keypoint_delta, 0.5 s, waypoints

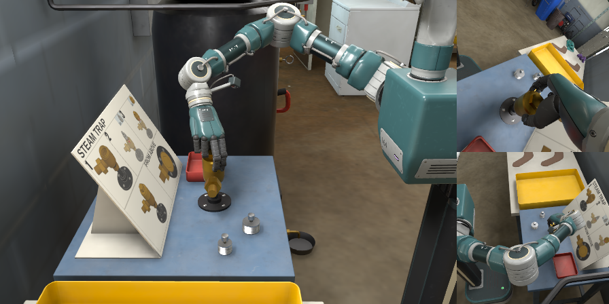R -39 490 905, 1 100 0, 31 0 -95, 54, tips 15 12 124, 23 82 126, 6 81 126, -10 40 66, -21 39 60. Base. Camera 619, 0 46 89, 100 1 0

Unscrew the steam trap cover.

R500500500506500481493500521t504542488i498477496m500479493r500500497l500500497 B500500500
